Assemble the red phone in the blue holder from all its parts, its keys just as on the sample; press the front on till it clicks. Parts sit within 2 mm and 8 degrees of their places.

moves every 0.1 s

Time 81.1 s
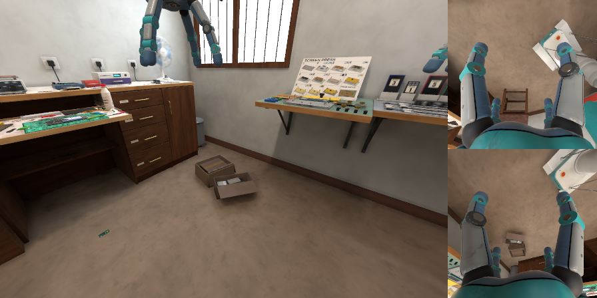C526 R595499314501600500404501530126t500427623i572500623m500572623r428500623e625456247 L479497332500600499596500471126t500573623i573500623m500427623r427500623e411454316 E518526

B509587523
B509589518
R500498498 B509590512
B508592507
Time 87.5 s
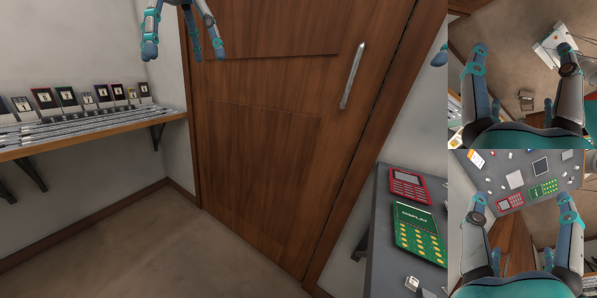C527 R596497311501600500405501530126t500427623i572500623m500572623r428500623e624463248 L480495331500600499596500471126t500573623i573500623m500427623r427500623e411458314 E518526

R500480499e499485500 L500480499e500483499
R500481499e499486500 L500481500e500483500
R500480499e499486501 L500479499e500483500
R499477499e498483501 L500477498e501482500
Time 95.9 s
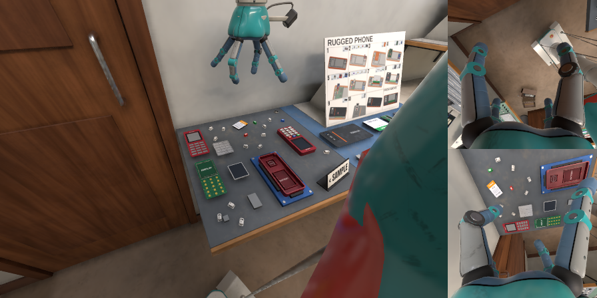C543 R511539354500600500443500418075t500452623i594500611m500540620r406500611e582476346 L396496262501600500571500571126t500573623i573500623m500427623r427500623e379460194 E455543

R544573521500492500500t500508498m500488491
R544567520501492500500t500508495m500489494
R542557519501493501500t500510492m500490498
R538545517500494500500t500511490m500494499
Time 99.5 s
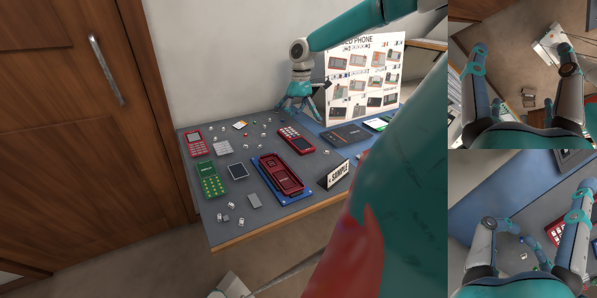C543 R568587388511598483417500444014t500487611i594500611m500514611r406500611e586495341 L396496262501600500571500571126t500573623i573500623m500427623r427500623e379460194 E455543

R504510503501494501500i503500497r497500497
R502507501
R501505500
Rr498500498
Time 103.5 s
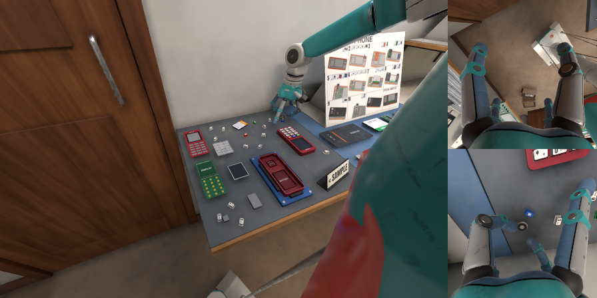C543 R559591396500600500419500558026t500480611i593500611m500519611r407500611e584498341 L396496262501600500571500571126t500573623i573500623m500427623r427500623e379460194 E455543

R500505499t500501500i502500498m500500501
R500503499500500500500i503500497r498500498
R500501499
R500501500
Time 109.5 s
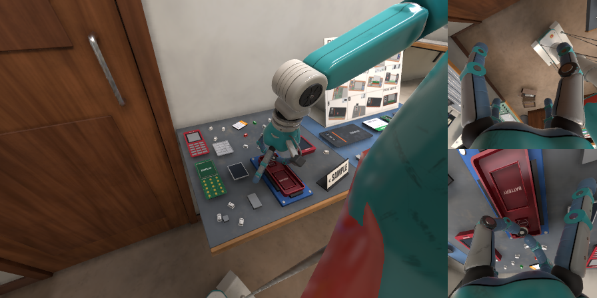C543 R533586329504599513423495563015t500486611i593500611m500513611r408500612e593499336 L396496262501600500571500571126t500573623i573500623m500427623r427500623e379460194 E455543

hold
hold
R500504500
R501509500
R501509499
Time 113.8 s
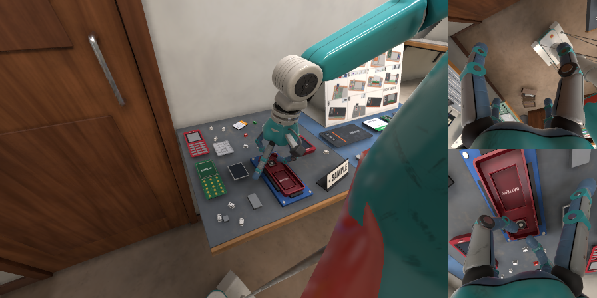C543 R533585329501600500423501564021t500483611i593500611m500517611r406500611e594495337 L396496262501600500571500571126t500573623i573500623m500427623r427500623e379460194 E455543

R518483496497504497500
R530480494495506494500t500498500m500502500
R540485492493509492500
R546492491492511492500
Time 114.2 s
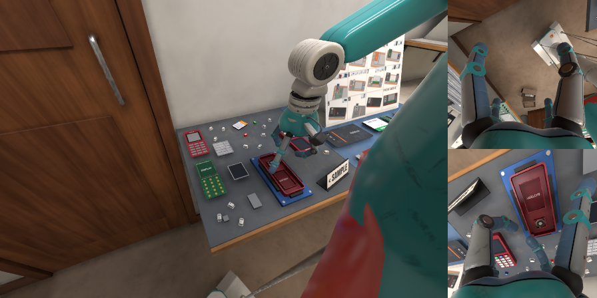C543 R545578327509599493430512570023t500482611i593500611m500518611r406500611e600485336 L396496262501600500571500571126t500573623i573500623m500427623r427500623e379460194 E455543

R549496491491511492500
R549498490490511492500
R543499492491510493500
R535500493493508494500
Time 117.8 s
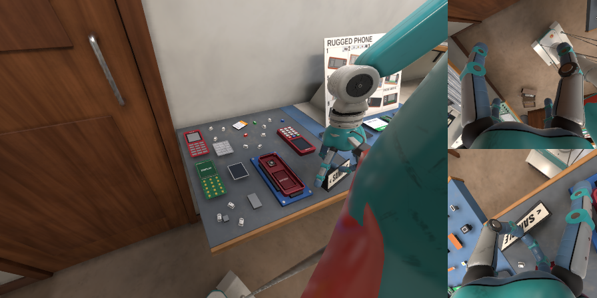C543 R573586319520594472449534579000t500494611i590500614m500506611r410500614e607479331 L396496262501600500571500571126t500573623i573500623m500427623r427500623e379460194 E455543

R501496499i494500504r506500504
hold
R501498498
R501498497
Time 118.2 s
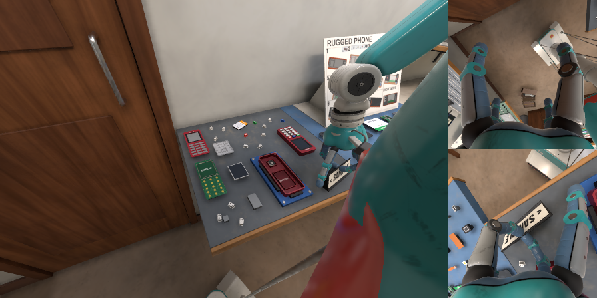C543 R573585319520594472449534579000t500494611i584500617m500506611r416500617e607478331 L396496262501600500571500571126t500573623i573500623m500427623r427500623e379460194 E455543

R502498496500501500500
R503499495
R503499495
R502500496
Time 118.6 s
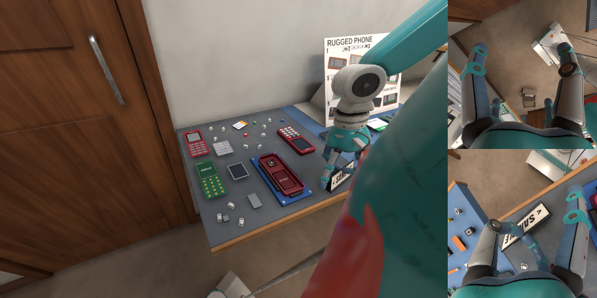C543 R574585317519594472449534579000t500494611i584500617m500506611r416500618e607478330 L396496262501600500571500571126t500573623i573500623m500427623r427500623e379460194 E455543

hold
R501501498
R501501499
hold
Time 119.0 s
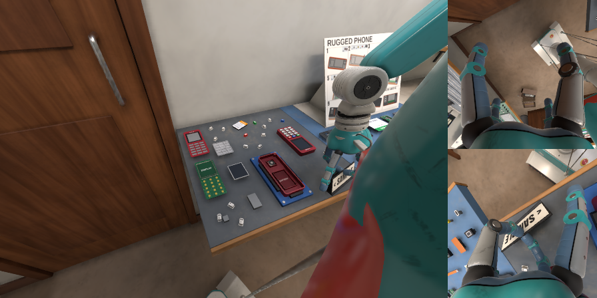C543 R574586316519594472449534579000t500494611i584500617m500506611r416500618e608478330 L396496262501600500571500571126t500573623i573500623m500427623r427500623e379460194 E455543

R500500500t500502499m500497498
Rt500499500m500499500
Rt500498500m500501500
Rt500497500m500503500
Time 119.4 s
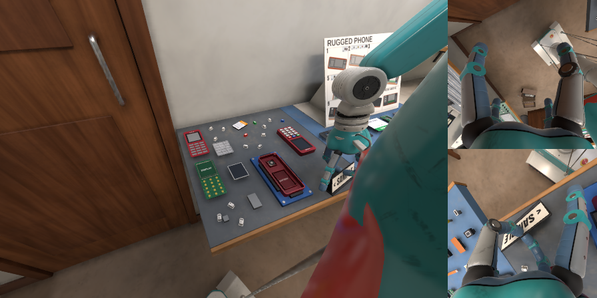C543 R574586316519594472449534579001t500493611i584500617m500507612r416500618e608479330 L396496262501600500571500571126t500573623i573500623m500427623r427500623e379460194 E455543

Rt500496500m500504500
Rt500492500i503500498m500509500r496500498
Rt500492500i508500495r492500495
Ri509500493r491500493
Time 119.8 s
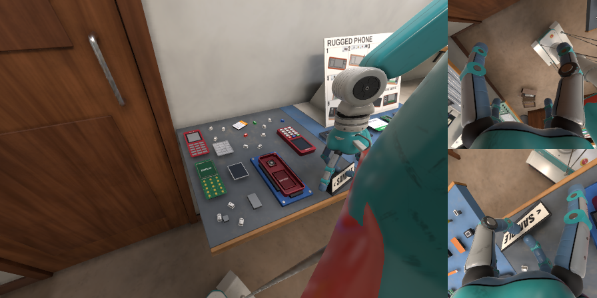C543 R574586316519594472449534579015t500486611i587500616m500514611r412500616e608479330 L396496262501600500571500571126t500573623i573500623m500427623r427500623e379460194 E455543

Rt500498500i508500494
Ri504500496
Rr498500498
hold
Ri502500498r496500497
Ri502500498
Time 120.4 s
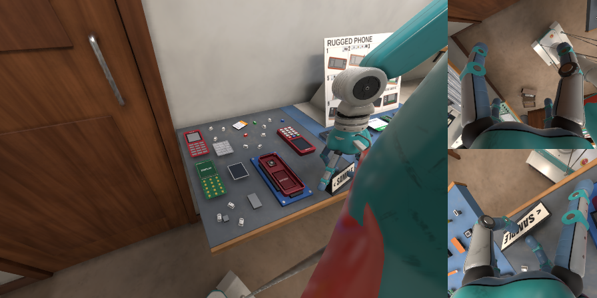C543 R574586316519594472449534579020t500483611i591500613m500516612r410500614e608479330 L396496262501600500571500571126t500573623i573500623m500427623r427500623e379460194 E455543

Ri502500498r496500497
R500497500r497500497
R499493501r497500497
R498489502i504500497r497500497
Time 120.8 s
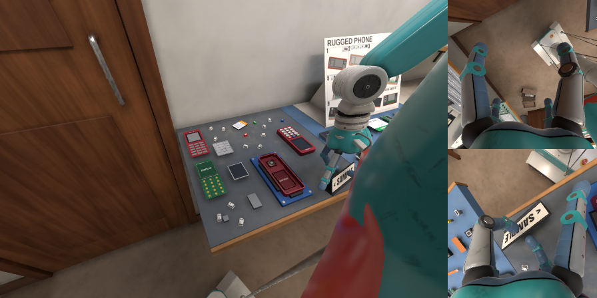C543 R574585316519594472449534579020t500483611i590500614m500516612r407500612e608478330 L396496262501600500571500571126t500573623i573500623m500427623r427500623e379460194 E455543

R498487504r498500498
R498487504
R498489503i503500497
R499492502i503500497r498500498
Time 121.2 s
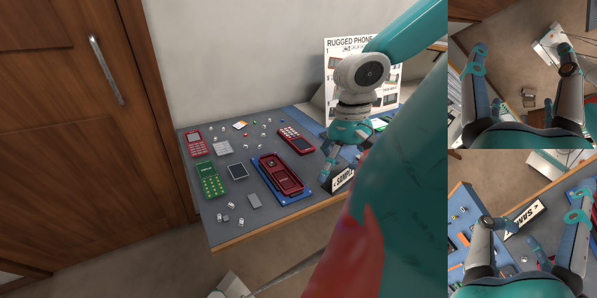C543 R573580318519594472449534579020t500483611i593500611m500516612r408500613e607474331 L396496262501600500571500571126t500573623i573500623m500427623r427500623e379460194 E455543

Ri503500497r498500498
Ri502500498
hold
Rr496500497
Ri502500498
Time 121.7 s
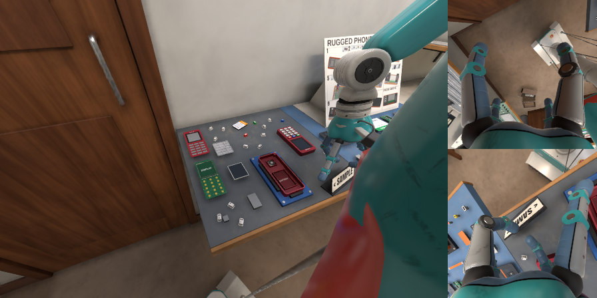C543 R573580318519594472449534579020t500483611i592500613m500516612r409500613e607473331 L396496262501600500571500571126t500573623i573500623m500427623r427500623e379460194 E455543

R500499500t500504500i505500496m500495500r494500495
R498497503t500505500
R493495508501501501500t500505500
R482496519503503502500t500502499i502500498m500496498r499500499
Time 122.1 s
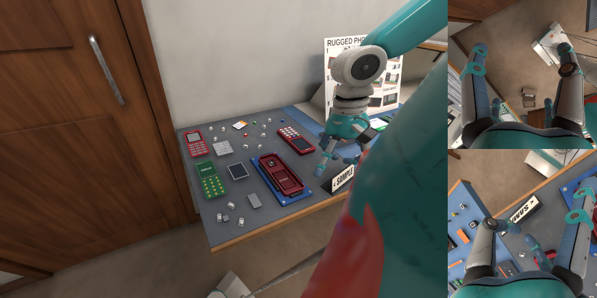C543 R570579321518594473450533580010t500488611i595500610m500512612r404500609e607473331 L396496262501600500571500571126t500573623i573500623m500427623r427500623e379460194 E455543

R471498531505504503500t500503498i499500501m500495497r502500502
R462499541506505503500t500501500i501500499m500499500r499500499e486516511
R457499546507506504500i503500497r499500499e482517513
R455499548508507504500i503500497
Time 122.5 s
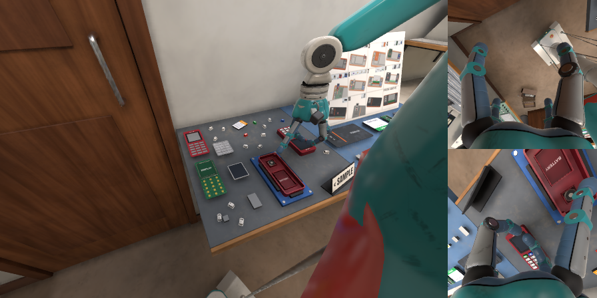C543 R555579337512597479455524586007t500490611i594500610m500510611r405500609e601479335 L396496262501600500571500571126t500573623i573500623m500427623r427500623e379460194 E455543

R455499548508507504500
R455499548508507504500
R454499549508507504500i503500497
R454501548509506503500
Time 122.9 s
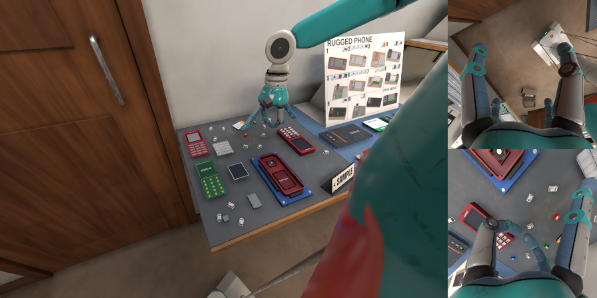C543 R533579362504600491465510593008t500489611i594500610m500510611r405500610e590489341 L396496262501600500571500571126t500573623i573500623m500427623r427500623e379460194 E455543

R456505547509506503500
R460513542508506503500
R467520535507505502500
R479518522505503501500
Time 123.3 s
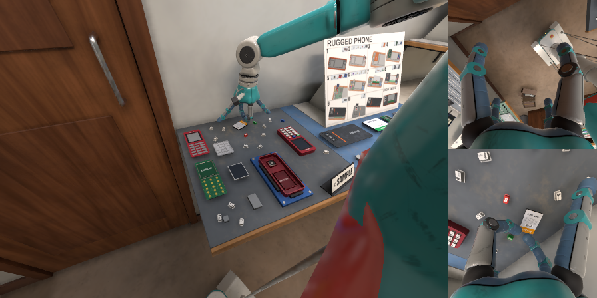C543 R516586380501600501472499596008t500489611i594500610m500510611r405500610e572500344 L396496262501600500571500571126t500573623i573500623m500427623r427500623e379460194 E455543

R490511511
R497504504
R500500500501500501500
hold
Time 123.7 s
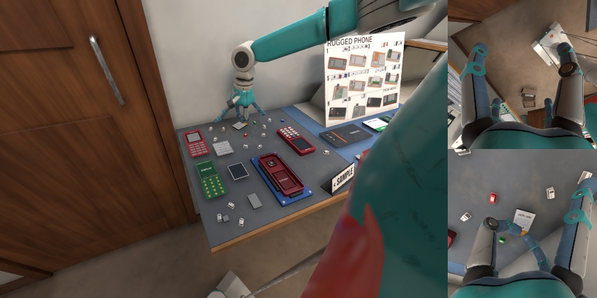C543 R514588382500600503473497596008t500489611i594500610m500510611r405500610e568503344 L396496262501600500571500571126t500573623i573500623m500427623r427500623e379460194 E455543

hold
R501505500
R501510500
R501511499
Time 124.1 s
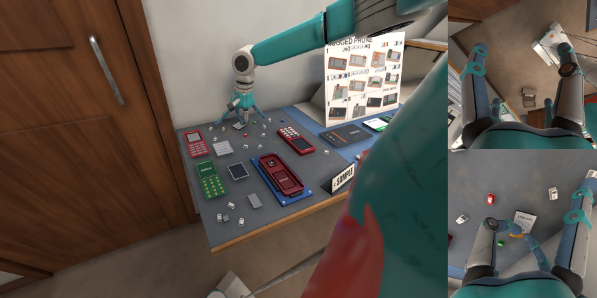C543 R515591382500600503473497596008t500489611i594500610m500510611r405500610e567505343 L396496262501600500571500571126t500573623i573500623m500427623r427500623e379460194 E455543

R501510499
R501507500
R500504499
R500502498
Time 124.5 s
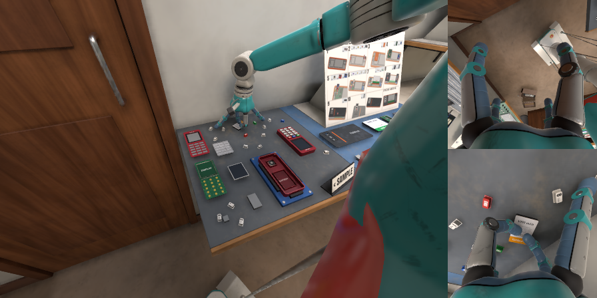C543 R515594382500600503473497596007t500490610i594500610m500510611r405500610e566507342 L396496262501600500571500571126t500573623i573500623m500427623r427500623e379460194 E455543

R499501496
R496501492t500499501
R494500487e500498501
R493500484m500501501
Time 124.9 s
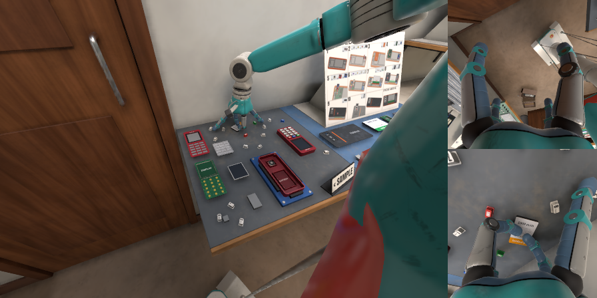C543 R512594378500600503473497596006t500490610i594500610m500510611r405500610e566506343 L396496262501600500571500571126t500573623i573500623m500427623r427500623e379460194 E455543

R492500483t500498502
R491500482m500502501
R492500482
R492500483t500498502
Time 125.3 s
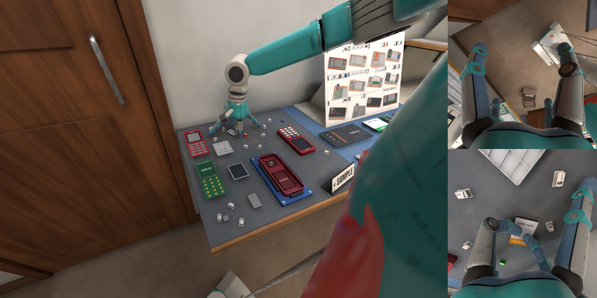C543 R509594372500600503473497596007t500490610i594500610m500511611r405500610e566507342 L396496262501600500571500571126t500573623i573500623m500427623r427500623e379460194 E455543

R493500485
R496500490
R498500494t500497503
R499497497
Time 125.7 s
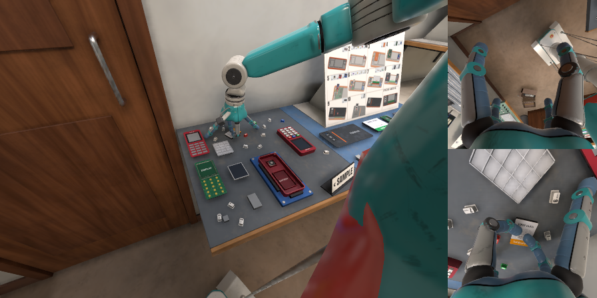C543 R507594368500600503473497596008t500490611i594500610m500511611r405500610e566507342 L396496262501600500571500571126t500573623i573500623m500427623r427500623e379460194 E455543

R500493498t500492503m500505501
R501489499t500483502m500513500
R501487499500499500500t500480499m500520501
R502487497500490500500t500482503m500522506
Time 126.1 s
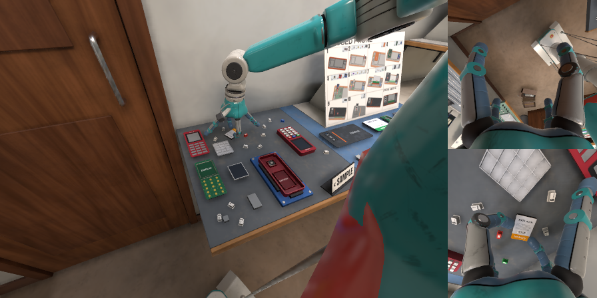C543 R507590367500600503470497595040t500472613i594500610m500525612r405500610e567505343 L396496262501600500571500571126t500573623i573500623m500427623r427500623e379460194 E455543

R503487495500478500500t500488504
R503491494500463500500t500494504
R503496494499451500500
R502499495499446499500e498491504
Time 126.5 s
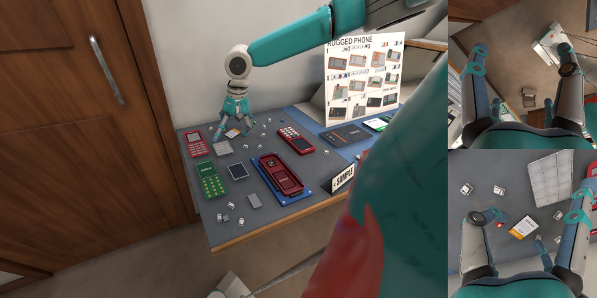C543 R508588365499600501421498561060t500463617i594500610m500537618r405500610e570502344 L396496262501600500571500571126t500573623i573500623m500427623r427500623e379460194 E455543

R501499497500445499500
R501498500500445500500
R501498502499445500500
R500499504500444499500
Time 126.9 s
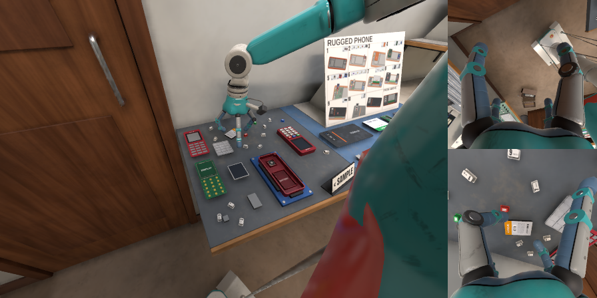C543 R508587365500600500402500481060t500463617i594500610m500537618r405500610e568499345 L396496262501600500571500571126t500573623i573500623m500427623r427500623e379460194 E455543

R498499505501447500500
R498499506500458500500
R498499506500471500500
R499500504501485500500
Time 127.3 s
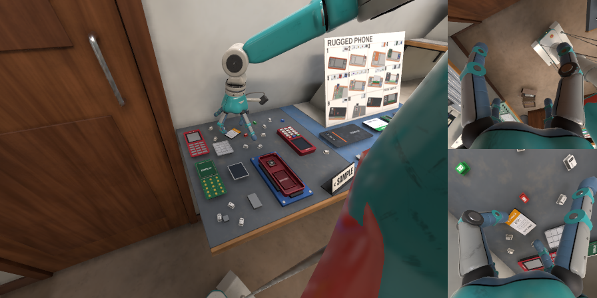C543 R507588368500600500427500432060t500463617i594500610m500537618r405500610e566498346 L396496262501600500571500571126t500573623i573500623m500427623r427500623e379460194 E455543

R500502501
hold
hold
hold
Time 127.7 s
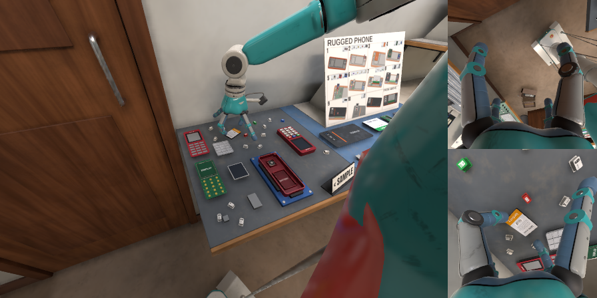C543 R507588368501600500428501431060t500463617i594500610m500537618r405500610e565499346 L396496262501600500571500571126t500573623i573500623m500427623r427500623e379460194 E455543

R501504500500498500500t500503496i502500498m500496496
R501509501500497500500t500502499i501500499m500497499r499500499
R501511500500497500500t500501499i502500498m500497497
R501510500t500501500i502500498m500499500
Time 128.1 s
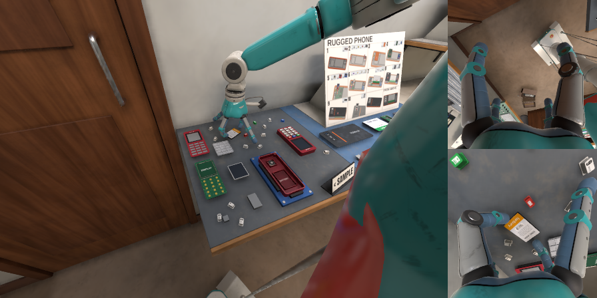C543 R507593368501600500430501428055t500465616i594500611m500534615r406500610e564501345 L396496262501600500571500571126t500573623i573500623m500427623r427500623e379460194 E455543

R500507499t500500501i501500499m500498500r500500499
R500503500t500502498i502500498m500500499r498500498
R501501500t500501500i502500498m500498499r499500499
Ri501500499r499500499
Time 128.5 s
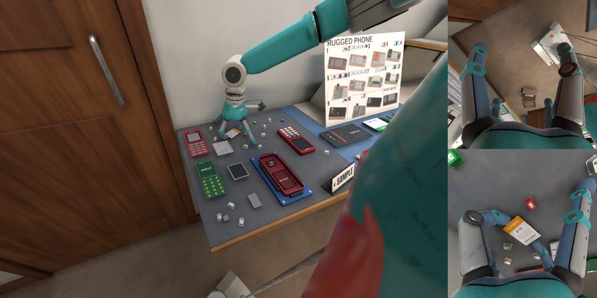C543 R507594369501600500431501428052t500467614i593500611m500532614r407500611e563502345 L396496262501600500571500571126t500573623i573500623m500427623r427500623e379460194 E455543

Rm500498499
Ri501500500r500500499
Rm500498499r499500499
Rt500501500m500498499r499500499
Rt500501499i499500501
Ri497500502m500499498
